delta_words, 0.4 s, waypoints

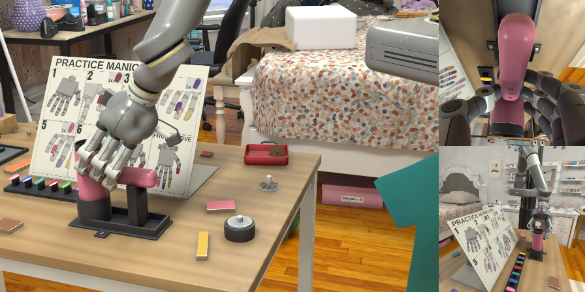R -229 439 1057, -46 87 18, -34 2 -94, 25, tips 0 -27 175, 30 22 176, 0 21 176, -30 31 178. Base. Camera 558, -1 35 94, 100 2 0

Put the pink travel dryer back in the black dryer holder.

R down 8 ccw 1 close 15t500519493i500492497m500494499r500482494 B500500500
